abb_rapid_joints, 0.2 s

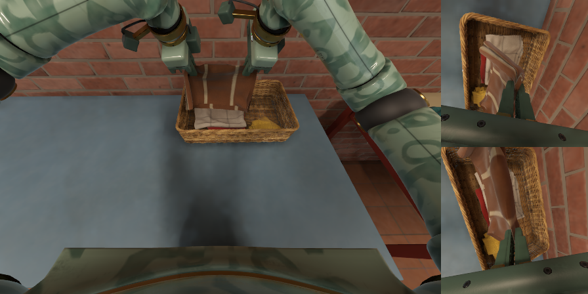R joints 86 20 -51 102 106 -135 20, 570 -72 282, 48 15 -86, 87 2 49, 4. L joints 106 29 -77 103 107 -106 15, 567 78 283, 48 -13 -87, 87 0 49, 5. Torso joints 277. Base. Head 0 56. Camera 163 0 500, 56 0 -83, 0 -100 0
T_ROB_R: MoveAbsJ [85.8,19.6,-51.4,101.9,105.7,-135.0,20.2], vmax, fine, tool0;
T_ROB_R: g_MoveTo 4.1;
T_ROB_L: MoveAbsJ [105.6,28.9,-77.3,102.6,106.5,-106.5,14.5], vmax, fine, tool0;
T_ROB_L: g_MoveTo 5.1;
Set_torso [277.5];
Set_base [0.0,0.0,0.0];
Set_head [0.1,56.0];

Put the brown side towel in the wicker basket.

T_ROB_R: MoveAbsJ [80.6,16.5,-46.5,99.8,91.1,-131.2,10.1], vmax, fine, tool0;
T_ROB_R: g_MoveTo 0.0;
T_ROB_L: MoveAbsJ [102.5,28.1,-76.3,100.9,95.4,-102.7,11.1], vmax, fine, tool0;
T_ROB_L: g_MoveTo 4.0;
Set_base [0.1,-0.2,0.0];
